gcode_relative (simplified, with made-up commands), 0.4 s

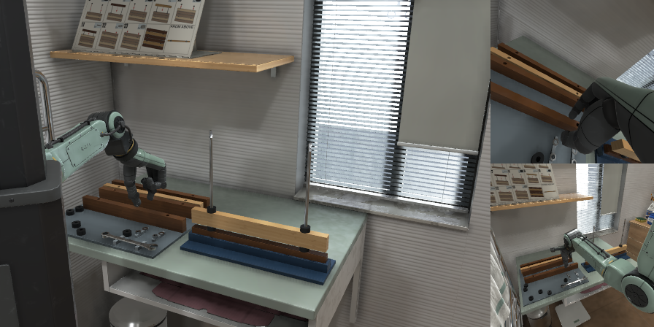R 479 -313 844, 4 1 -100, 56 -83 2, 14, tips 19 32 148, 20 79 150, 8 52 90, -13 49 80. Base. Camera -745 -152 1342, 89 -33 -31, -34 -94 1

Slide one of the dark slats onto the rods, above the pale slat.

G91 G1 X67.5 Y21.8 Z-16.2 A-0.5 B2.4 C6.2 S14.4
